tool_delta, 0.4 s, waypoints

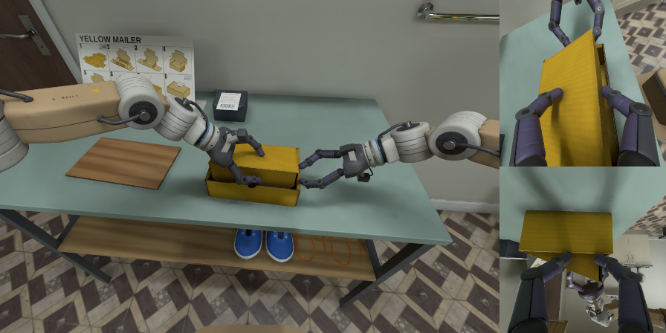R 139 432 378, -82 56 14, -17 0 -99, 34, tips 0 -25 146, 0 25 147. L 21 417 387, 70 70 12, -14 30 -94, 59, tips 0 36 146, 0 -39 146. Base. Head 0 47. Camera 520, 0 73 68, 100 0 0

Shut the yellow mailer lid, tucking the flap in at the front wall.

R509501505500502500502t500497500i500499500 L501505499481499483510t500507499i500497500 B500500500 E500500
